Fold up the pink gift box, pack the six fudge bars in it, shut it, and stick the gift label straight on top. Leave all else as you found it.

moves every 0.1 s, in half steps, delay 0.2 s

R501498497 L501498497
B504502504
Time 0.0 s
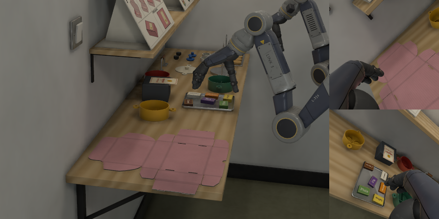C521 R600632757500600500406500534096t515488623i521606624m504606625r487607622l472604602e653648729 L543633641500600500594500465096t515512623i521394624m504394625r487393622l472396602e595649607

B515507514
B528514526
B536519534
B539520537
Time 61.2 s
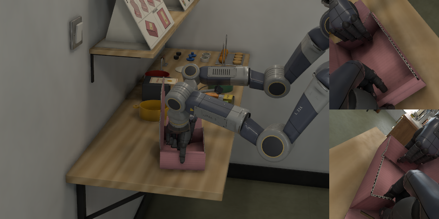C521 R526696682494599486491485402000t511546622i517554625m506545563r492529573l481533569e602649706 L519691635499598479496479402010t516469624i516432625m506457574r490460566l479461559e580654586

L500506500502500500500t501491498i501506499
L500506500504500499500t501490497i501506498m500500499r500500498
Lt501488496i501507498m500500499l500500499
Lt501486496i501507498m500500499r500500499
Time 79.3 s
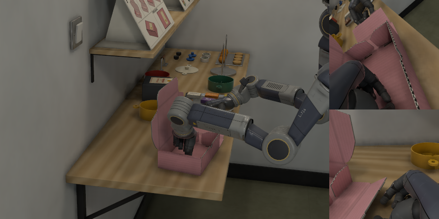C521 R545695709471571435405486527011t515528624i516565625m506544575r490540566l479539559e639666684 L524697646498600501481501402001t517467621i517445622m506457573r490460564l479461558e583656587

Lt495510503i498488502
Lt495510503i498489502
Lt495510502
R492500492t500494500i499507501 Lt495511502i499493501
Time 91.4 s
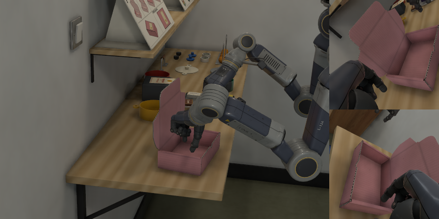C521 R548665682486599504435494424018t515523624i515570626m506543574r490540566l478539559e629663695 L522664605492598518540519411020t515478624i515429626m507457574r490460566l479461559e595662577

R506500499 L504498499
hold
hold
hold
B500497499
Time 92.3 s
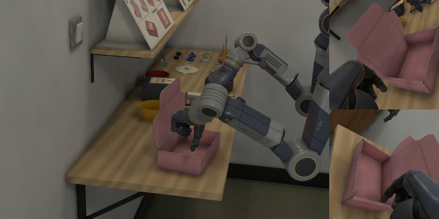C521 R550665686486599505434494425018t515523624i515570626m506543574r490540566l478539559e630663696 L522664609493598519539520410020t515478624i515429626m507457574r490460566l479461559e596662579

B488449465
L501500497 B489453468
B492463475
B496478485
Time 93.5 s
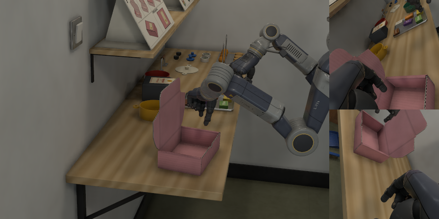C521 R573665727486599506424493435018t515523624i515570626m506543574r490540566l478539559e655663726 L536664654495598519526520405020t515478624i515429626m507457574r490460566l479461559e604662615

R487506531503492503500t500497500i500503500 L487496475503492501500t500502500i500498500
R475512569506482508500t500489500i500511500 L472492453505482502500
R464516595508474510500t500489500i500512500 L459490433506474504500
R458518606509472511500 L452488416507470506500
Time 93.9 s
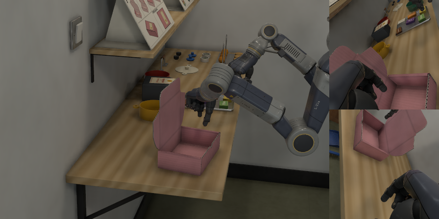C521 R571666732484599507427493432021t515522624i516572626m506543574r490540566l478539559e654663728 L534663651494598520530521407022t515479624i515428626m507457574r490460566l479461559e604662615

R457520611509472511500 L448486402509466507500
R458520613510470513500 L445486399509464507500
R456520614510470513500t500499500 L444486402509462507500
R457524611512472512500 L442488412509460507500
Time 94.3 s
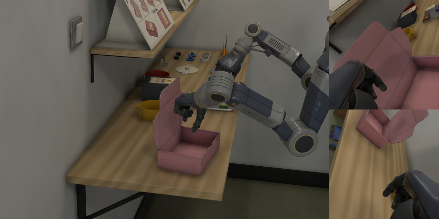C521 R561671755475596509444493417036t515512624i515582626m506543574r490540566l478539559e647657740 L522661632485596524550528418023t515480624i515427626m507457574r490460566l479461559e602661613

R464540595511474511500 L441490442508458510500
R472558574508480508500 L440490475510458513500
R486568540504490505500 L442492500508458514500
R498566512 L443494513508458514500
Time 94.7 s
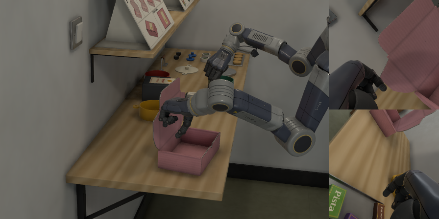C521 R552678777465593509463495407036t515511624i515582626m506543574r490540566l478539559e638645754 L508658617472593524570537439023t515480624i515427626m507457574r490460566l479461559e599660611

R504542498 L449494519508462514500
L456496518508466514500
L475496513504480509500
L494498507
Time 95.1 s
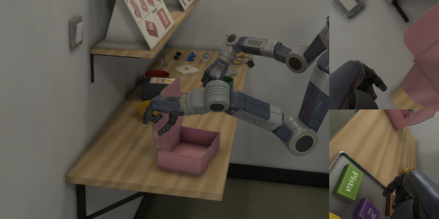C521 R551689781464593509465495406036t515511624i515582626m506543574r490540566l478539559e634642756 L495657619457588519581547464023t515480624i515427626m507457574r490460566l479461559e602661614

hold
hold
hold
hold
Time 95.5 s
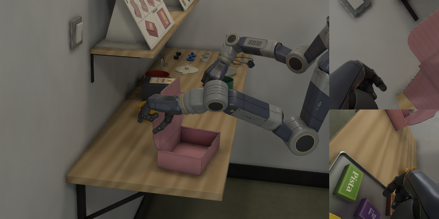C521 R551689781464593509465496406036t515511624i515582626m506543574r490540566l478539559e635642756 L493657620453587518581550470023t515480624i515427626m507457574r490460566l479461559e603661615

R502516504500498500500t500505500i500495500
R504532509
R503530507t500505500i500495500
R503518501t500504500i500495500
R501508497t500504500i500495500
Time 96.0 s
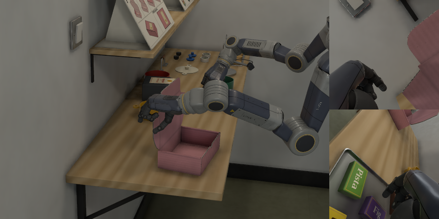C521 R551693782464593509466496406031t515515624i515579626m506543574r490540566l478539559e634641756 L493657620453587518581550469023t515480624i515427626m507457574r490460566l479461559e603661615

Ri500495500
Rt500504500i499495500
R502500499t500504500i499495500
Rt501504500i500494500
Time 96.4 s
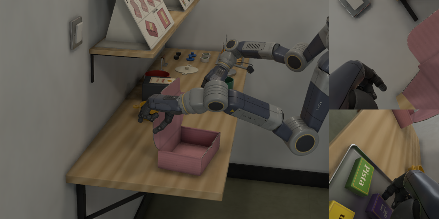C521 R551695782464593509466496406025t515518624i516573626m506543574r490540566l478539559e633641756 L493657620453587518581550469023t515480624i515427626m507457574r490460566l479461559e603661615

R502494499t501504500i500494500
R501470497t501503500i501496499
R502442495t500510498i501489497m500500498r500500498l501500499
R500422474t501512498i502488497m500500497r500500497l501500497
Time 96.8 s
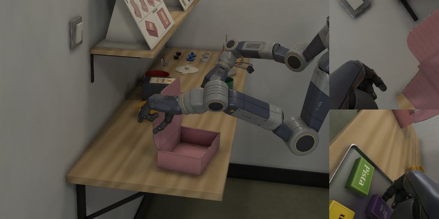C521 R551695783464593509466496406020t515521624i515569626m506543574r490540566l478539559e633641756 L493657620453587518581550469023t515480624i515427626m507457574r490460566l479461559e603661615

R497422445t501510498i501492498m500500497
R491448411t501510498i501491498m500500497r500500497l501500497e514530472
R487476386498500501500t501512498i501489497m500500497r500500497 L501500497
R484490374t501514497i502486496m500500497l500500498
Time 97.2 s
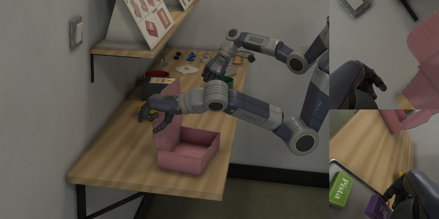C521 R551681777464593509466496406019t515521624i516567625m506543571r490540563l479539557e635644754 L493657620453587518581550469023t515480624i515427626m507457574r490460566l479461559e603661615

R484492374496500502500t500512498i501488497m500500497r500500497l500500498
R486492374t501509498i501492498m500500497l500500498
R487492375m500500497r500501497l500501498
R487492375m500500497
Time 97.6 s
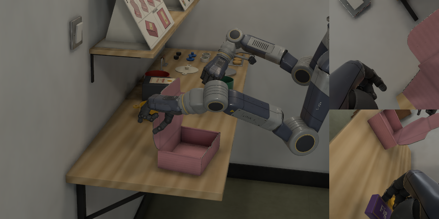C521 R547677751463593508466495406019t515521624i516567625m506543568r490540560l479539554e638652744 L493657620453587518581550469023t515480624i515427626m507457574r490460566l479461559e603661615

R487492375498500501500l500501499
R487492375t500509499m500501498r499501499l500501499
R487492375497500503500
R487492375
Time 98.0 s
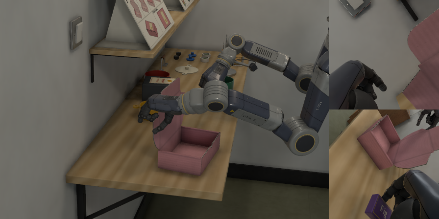C521 R543675720463593507465494406019t515521624i515568625m506544564r490541557l479540552e638656734 L493657620453587518581550469023t515480624i515427626m507457574r490460566l479461559e603661615

R487490375498500501500t501510498i501491498r500502499l500501499
R485490376498500501500t501512497i501489497m500501500
R480494378t501510498i501491498
R465500385t501512498i501488497
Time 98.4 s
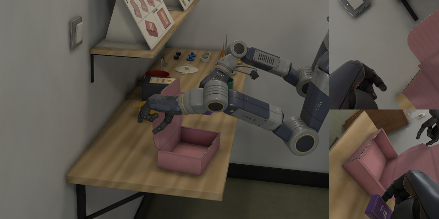C521 R540674696463593507465493406020t515521624i515568625m506544563r490542556l478541551e635657729 L493657620453587518581550469023t515480624i515427626m507457574r490460566l479461559e603661615

R448504392498500501500t501514497i502486496
R435508395t501516497i502485496
R430510399t501518496i502483495
R429516402499500503500t502520495i503481494
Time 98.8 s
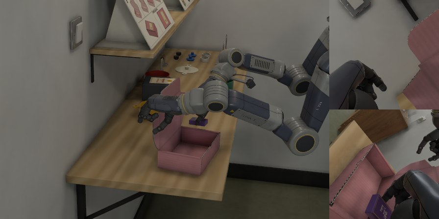C521 R532674670463593506465492407020t515522624i515567625m506545563r490543556l478542551e624652722 L493657620453587518581550470023t515480624i515427626m507457574r490460566l479461559e603661615

R434528410
R456554440
R478578474
R494578496
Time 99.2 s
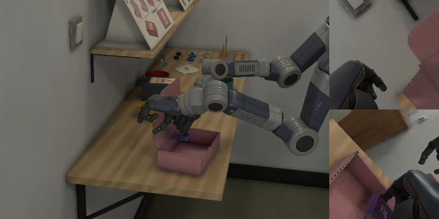C521 R517679648463593506465492407019t515522624i515567625m506545563r490543556l478542551e608640709 L492657619453587518581550470023t515480624i515427626m507457574r490460566l479461559e603661615

R502560506
R503532507
Rt501516496i502484495
Rt501510498i501490498
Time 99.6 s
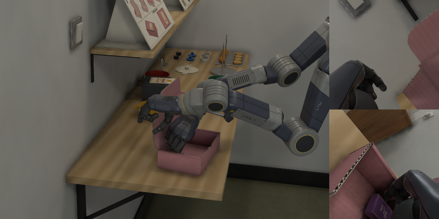C521 R514694644463593506465492407019t515522624i516567625m506545563r490543556l478542551e607638702 L493657620453587518581550469023t515480624i515427626m507457574r490460566l479461559e603661615

Rt501508498i501492498
hold
hold
hold
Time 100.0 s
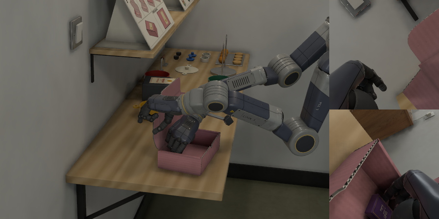C521 R514695644462592506465492407020t515522624i515568625m506545563r490543556l478542551e607638702 L493657619453587518581550470023t515480624i515427626m507457574r490460566l479461559e603661615

R503496503
hold
R503498503
hold
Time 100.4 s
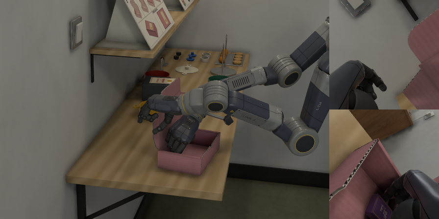C521 R514695645462592506465491407020t515521624i516568625m506545563r490543556l478542551e608638702 L493657619453587518581550470023t515480624i515427626m507457574r490460566l479461559e603661615

hold
Rt500504499i500496499
Rt500499500i500499500
Rt500499500i500501500
Rt500498500i500503500
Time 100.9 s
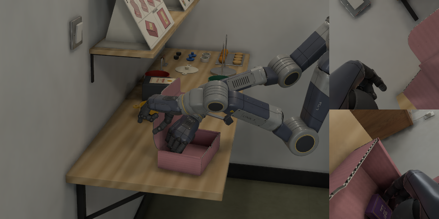C521 R514695645462592506465491407021t515520624i515568625m506545563r490543556l478542551e608638702 L493657619453587518581550470023t515480624i515427626m507457574r490460566l479461559e603661615

Rt500497500i500504500
Rt500492500i500510500m500499503r500499502l500499501
Ri500511500m500499506r500497503l501497503
Rm500500506r500499505l500499504
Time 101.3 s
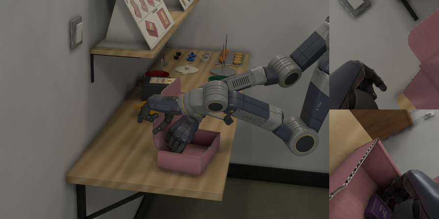C521 R514695645462592506465491407026t515518624i515572625m506545563r490543556l478542551e608638702 L493657619453587518581550470023t515480624i515427626m507457574r490460566l479461559e603661615

Ri500505500m500500506r500499503l500499503
Ri500503500m500499505r500500502l501499505
Rm500499504r500500502
Ri500502500r500500502l501500504
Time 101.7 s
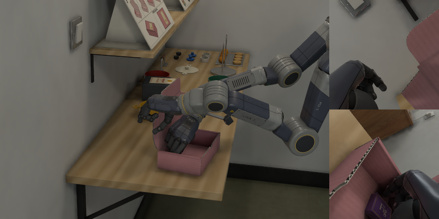C521 R514695645462592506465491407036t515512624i515582625m506544571r490541561l478540555e608638702 L493657620453587518581550469023t515480624i515427626m507457574r490460566l479461559e603661615

R504490500m500500501r500500502l500500502
R504476500r500500502
R503454503t500500501r500500502
R503432503i500499500r500500502e491492521
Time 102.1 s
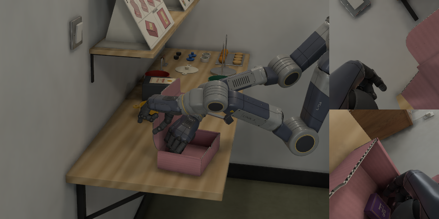C521 R514694645462592506465491407037t515511624i515584625m506544574r490541563l479539559e608638702 L493657619453587518581550470023t515480624i515427626m507457574r490460566l479461559e603661615

R513422516502506499500
R533426543502514499500r500499501
R554446568504520498500i500499500
R567470587506524498500
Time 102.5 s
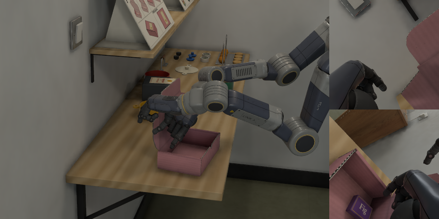C521 R516680647462592507462492408037t515511625i515583625m506544574r490541565l479539559e607638707 L492657619453587518581550470023t515480624i515427626m507457574r490460566l479461559e603661615

R572484596507528495500
R571490598507530495500
R566492600507532497500
R559496605506532498500
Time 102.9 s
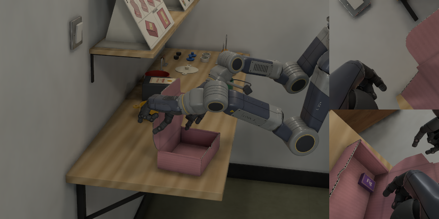C521 R530673666466593517446496416037t515511625i515582625m506544574r490540566l479539559e619649719 L493657620453587518581550469023t515480624i515427626m507457574r490460566l479461559e603661615

R549500612501534497500
R540502618501536497500
R535504620502538499500
R534506618500538500500
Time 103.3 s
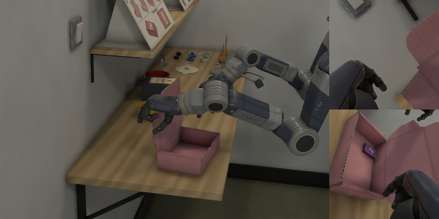C521 R542672690473593526427498432037t515511625i515582625m506544574r490540566l479539559e635658723 L493657619453587518581550469023t515480624i515427626m507457574r490460566l479461559e603661615

R534506618500538500500
R534504618502538499500
R534504618502536499500
R533504616501536502500
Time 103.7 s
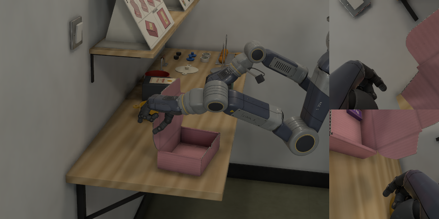C521 R549673716481593533410497456037t515511625i515582625m506544574r490540566l479539559e647662723 L493657620453587518581550469023t515480624i515427626m507457574r490460566l479461559e603661615

R533502616501538502500
R534502618500538500500
R533504616500536500500
R533504616501536502500
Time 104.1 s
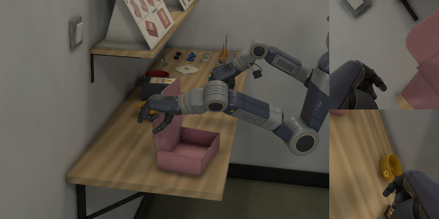C521 R556674742490592537402496482037t515511625i515582625m506544574r490540566l479539559e653664721 L493657620453587518581550469023t515480624i515427626m507457574r490460566l479461559e603661615

R529514607501534502500
R524538590500528500500
R518556560500520500500
R510564524
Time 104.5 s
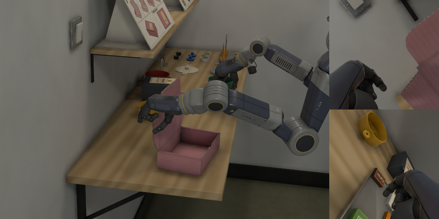C521 R563677766499593538400496508037t515511625i515582625m506544574r490540566l479539559e654664722 L493657620453587518581550469023t515480624i515427626m507457574r490460566l479461559e603661615

R504550505
R501524497
hold
hold
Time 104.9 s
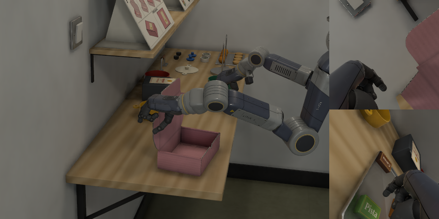C521 R565689771502593537401496515037t515511625i515582625m506544574r490540566l479539559e657664720 L493657620453587518581550469023t515480624i515427626m507457574r490460566l479461559e603661615

hold
hold
hold
R501498497
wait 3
